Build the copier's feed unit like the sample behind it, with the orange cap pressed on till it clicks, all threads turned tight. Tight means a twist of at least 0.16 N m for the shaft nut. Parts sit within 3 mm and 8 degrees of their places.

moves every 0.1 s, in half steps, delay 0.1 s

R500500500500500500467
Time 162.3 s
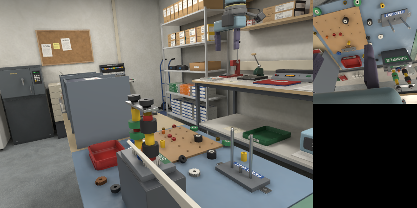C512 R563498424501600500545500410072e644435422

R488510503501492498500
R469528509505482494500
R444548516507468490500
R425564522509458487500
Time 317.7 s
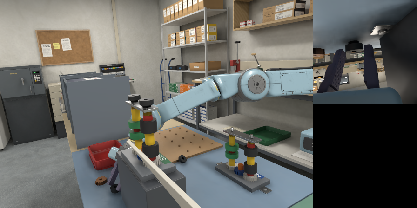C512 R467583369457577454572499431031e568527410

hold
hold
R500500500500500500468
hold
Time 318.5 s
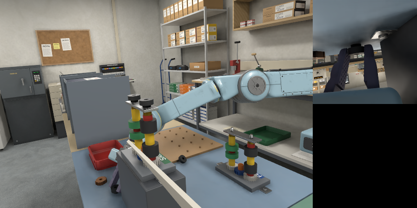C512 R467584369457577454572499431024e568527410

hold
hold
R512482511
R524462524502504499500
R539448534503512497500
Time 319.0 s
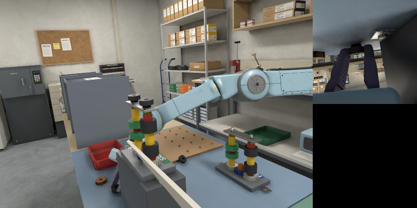C512 R469582371456577454572499431024e568517413

R548452536508522491500
R557446540511534488500
R569438545513546486500
R580438539510550485500
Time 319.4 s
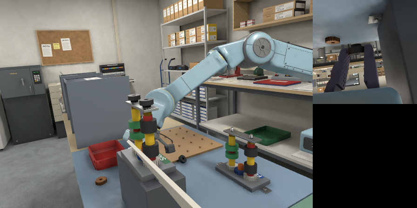C512 R478572378454581465560500420024e574496414

R590438530508550485500e581392427
R593444513505546488500e584410422
R594454496502542493500
R595462483501536498500
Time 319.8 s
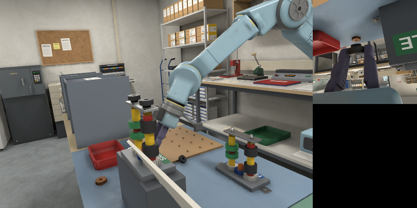C512 R497559385453587487528500404024e591473400

R594468473500532500500
R591470469500530500500
R589472468500530500500
R591474469501530502500
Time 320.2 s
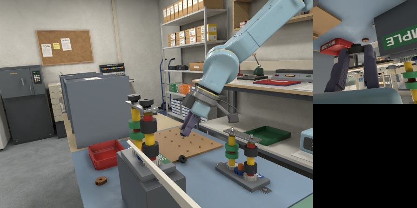C512 R517551380451587499503500400024e609460386

R592478471502528506500e594478437
R592482473503526510500e595480447
R590490474503524512500e594486452
R589496476502520514500e595498447
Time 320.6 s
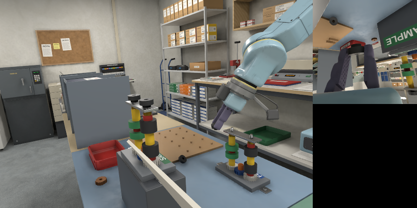C512 R536546375448585510482500402024e629455374

R575500480503516516500e590508443
R563502486504514513500e578518446
R535504492502508508500
R512502497
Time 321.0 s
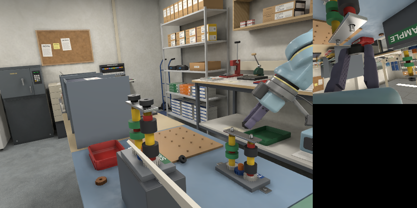C512 R554546371441578519469499405024e649456361

hold
hold
hold
hold
R498510501502500501500
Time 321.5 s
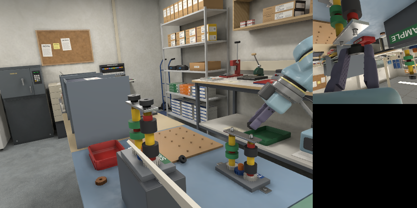C512 R555546371441578519468499405024e650456361

R496518501
R496518499
R498514501
R500514500
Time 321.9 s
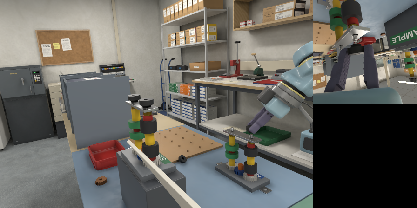C512 R554549371440578520468500405024e648459359

R500512500
R500508500
R500504500
hold
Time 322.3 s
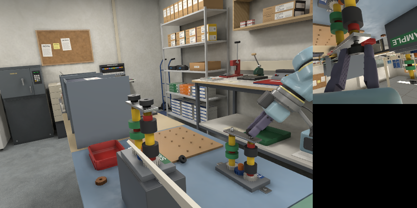C512 R554550371440577520468500405024e647459358

hold
R500504500500510500500
R498504501500522500500
R497504503500542500500
R495504506500560500500
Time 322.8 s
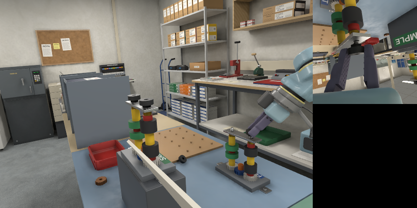C512 R554550371443577527458500409024e649465352

R493504506500568500500
R496504507500568500500
R496504507500568500500
R496504509498570501500
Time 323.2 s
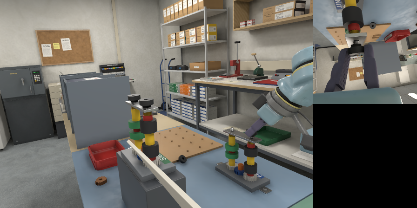C512 R553550372462577551420500440024e646482340

R496506509498570501500
R498506509500568500500
R499504511500568500500
R501504510498568501500
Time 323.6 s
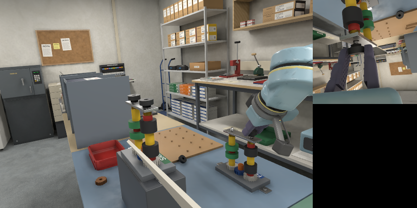C512 R553550373488577563402500481024e637491337

R501504510498568501500
R503504510500568500500
R502504508501560502500
R502504508499548502500
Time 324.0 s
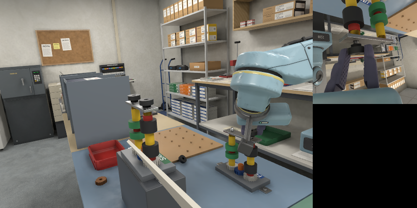C512 R553550375520577560405500532024e622497341

R502504506500528500500
R499504504500510500500
R499504502
hold
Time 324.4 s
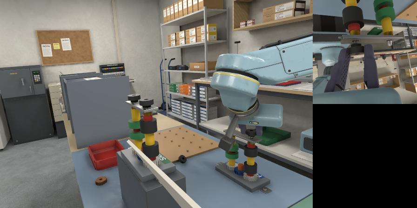C512 R553550375533577554415500552024e616498344

R499504502501498502510
R497504503501488502508
R496502499498474501500
R494500495492450502500e547492476
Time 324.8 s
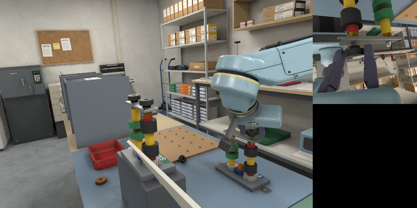C512 R553551376531577555413500550032e617499344

R495500491488430503500
R499500488487418504500
R499500488484414501500
R499500488482412497500
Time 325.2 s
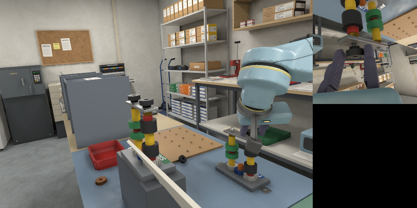C512 R552551374503582557400500505032e630493339

R502498487482410495500
R505498488484410494500
R505500488487408491500
R507500490488408489500
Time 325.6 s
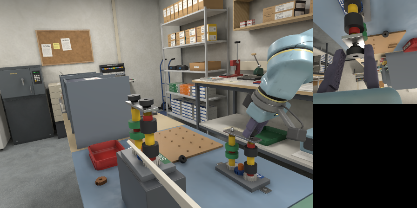C512 R552551372474589538418500442032e640474347

R508500493490410486500
R509498495494412485500
R509498495497414484500
R512498497499412484500
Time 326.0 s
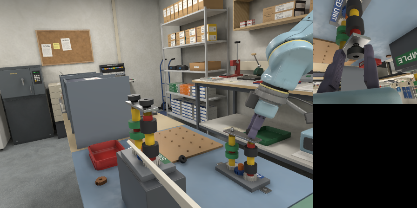C512 R554552371467594510472500404032e635454370

R513500501501412483500e459474583
R513500501503410482500
R511500501508410483500
R510502507511410487500
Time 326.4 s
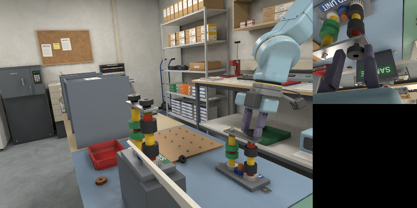C512 R557552370479598492538500407032e627448389

R509502508511410488500
R509500508514408490500
R505500511516410491500
R505502511515410496500
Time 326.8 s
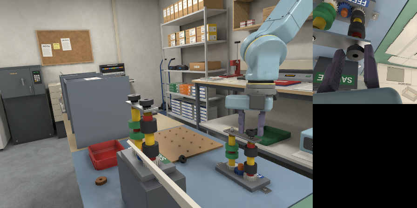C512 R559552372495600492588501452032e620448397

R501502512512410499500
R499500513508410500500
R497500511502410501500
R495500510500410500500e490500524
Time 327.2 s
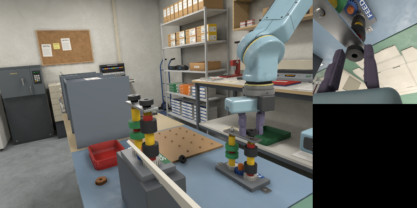C512 R559552374500600500599500517032e617449400

R495500510500410500500
R493500506500420500500
R493500504500434500487
R494498500500464500500
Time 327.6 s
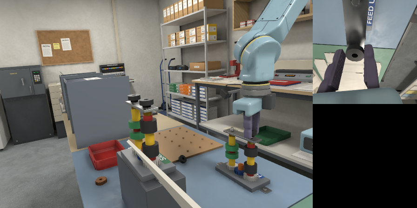C512 R558552376500600500568500573032e614450406

R498498499500500500500
R503498495500544500500
R506498492500584500500
R505498490498606501492
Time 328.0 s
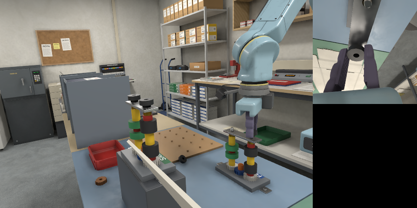C512 R558552376500600500572500569024e615450404

R503498489498614501500
R501498489500614500500
R499498488500614500500
R497498488500612500500e517504458
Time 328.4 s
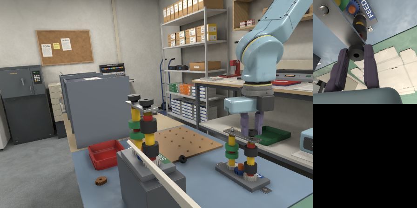C512 R559552374500600500600500503024e617450399

R495498489500614500500e514508456
R491498492498614501500e513508459
R490498495498612501500
R488498495499614498500
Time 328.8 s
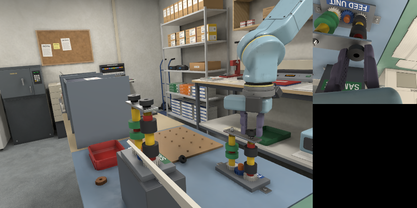C512 R558552371500600500569500428024e620451390

R489498497499612498500
R488500501500612500504
R488500503500612500500
R489500505500614500500
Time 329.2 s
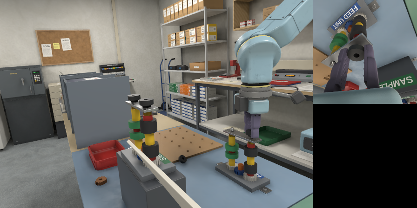C512 R555552370500600500481500402024e622455379

R490500509500614500500
R493500510500612500500e509524454
R495500512500612500500e511528451
R498500513500612500500
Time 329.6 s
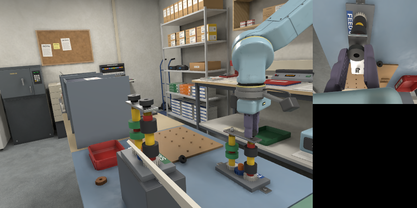C512 R553552372500600500420500440024e623459372

R500500515500612500500
R502500514500614500500
R504500513500612500500
R506500513500612500500
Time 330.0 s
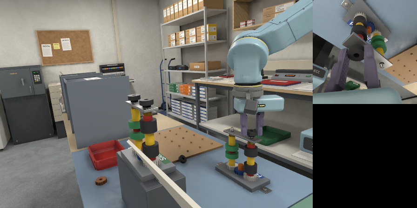C512 R553552374500600500402500521024e625465363

R508502512500612500500e510546449
R509500510500598500500e510544455
R508500506500574500500
R506500505500546500500
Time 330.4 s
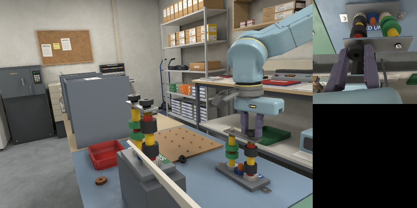C512 R554552376500600500446500584024e627474353

R503500503500518500500
hold
hold
R499500504500488500510
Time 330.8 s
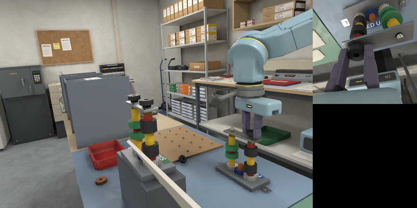C512 R555552376500600500466500594024e628477350

R495500506500470500508
R492500502499436498500
R490502495499406498500
R490500488500394500500
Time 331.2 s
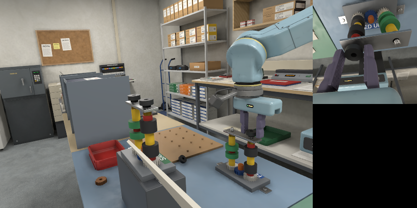C512 R553552377500600500436500577032e626471356

R492498488500392500500
R496498487500392500500
R498500486500390500500
R502500485500390500500
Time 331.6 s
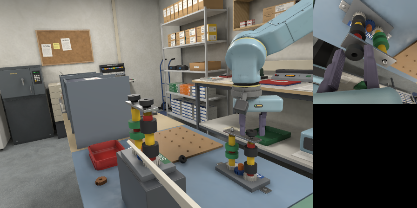C512 R552552374500600500401500517032e624465364

R502500487500390500500e494474537
R505498488500392500500e495476535
R509500489500390500500e494476537
R512500490500392500500e495478541
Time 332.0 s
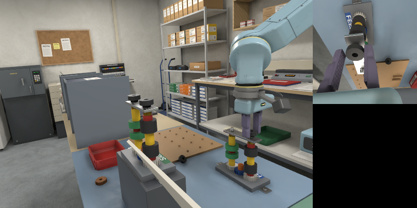C512 R553552371500600500421500439032e623459372

R512498492500392500500e495480541
R513498496501390502500
R515500500501390502500
R513500502502392499500
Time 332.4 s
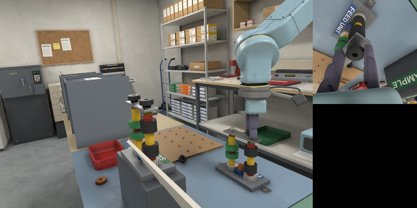C512 R555552370499600500491500400032e622454381

R511500503502390499500
R510500507500392500500
R511500509500392500500
R508498512500392500500
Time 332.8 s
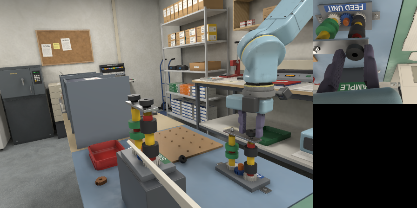C512 R558552371500600500567500425032e620451390

R506498513500390500500
R504500513500390500500
R499500513501390502500e490496530
R498500513501390502500e489498528
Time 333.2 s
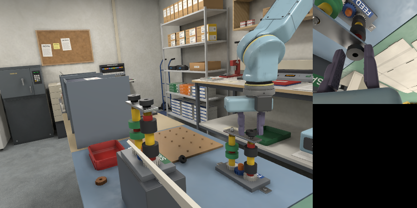C512 R559552373500600500600500497032e618449399

R495500512500394500500
R492500509500412500500
R491500505500438500487
R496500499500478500500
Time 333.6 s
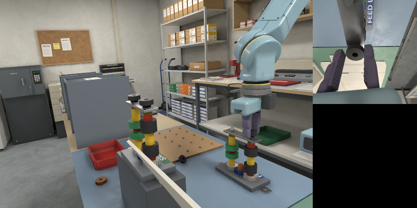C512 R558552376500600500571500571032e614450406

R499500496500516500500
R502500493500560500500
R504500491500594500500
R503500489500610500500
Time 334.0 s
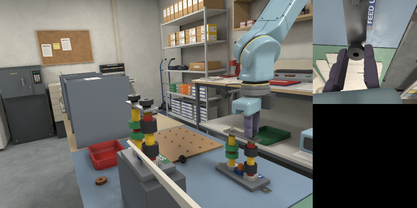C512 R558552375500600500585500553026e616449403

R501500487498614501490
R499500488498614501500
R495500489500612500500e513506459
R493500490500612500500e512508457
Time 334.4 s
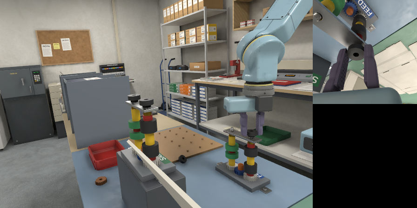C512 R559552373500600500599500484025e618450397

R491502492498610501500e511510459
R490502495498612501500
R489502497498612501500
R489502499498610499500
